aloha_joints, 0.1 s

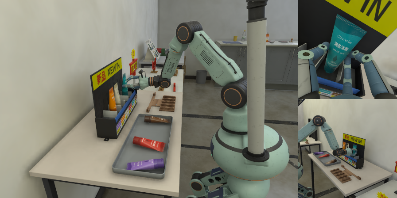R joints 27 34 112 -46 -68 115, 618 -143 173, 96 26 -12, 25 -96 -7, 33, tips 0 -57 147, 7 5 146, -7 5 146. Torso joints 209. Base. Camera 29 900 567, 35 -85 -39, -93 -38 -1
[0.465, 0.592, 1.954, -0.800, -1.190, 2.011, 0.23, 0.000, -0.057, 0.147, 0.007, 0.005, 0.146, -0.007, 0.005, 0.146, 0.209, 0.000, 0.000, 0.000]

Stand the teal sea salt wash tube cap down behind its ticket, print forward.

[0.462, 0.627, 1.933, -0.802, -1.199, 2.012, 0.13, 0.000, -0.054, 0.147, 0.006, 0.002, 0.145, -0.005, 0.002, 0.145, 0.209, 0.000, 0.000, 0.000]
